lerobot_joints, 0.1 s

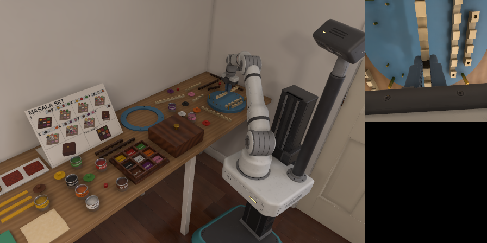R joints 122 51 64 0 65 50, -308 -581 956, 0 0 -100, -14 99 0, 11. Torso joints 509. Base. Camera 925 556 1859, -49 -65 -58, -81 58 5
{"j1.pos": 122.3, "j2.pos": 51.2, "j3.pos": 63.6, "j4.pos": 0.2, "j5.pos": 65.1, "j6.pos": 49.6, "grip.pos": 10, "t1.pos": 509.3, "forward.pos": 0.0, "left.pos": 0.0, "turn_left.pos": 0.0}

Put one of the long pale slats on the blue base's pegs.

{"j1.pos": 122.2, "j2.pos": 51.1, "j3.pos": 63.7, "j4.pos": 0.1, "j5.pos": 65.0, "j6.pos": 49.6, "grip.pos": 0, "t1.pos": 509.3, "forward.pos": -0.3, "left.pos": -0.9, "turn_left.pos": -0.5}
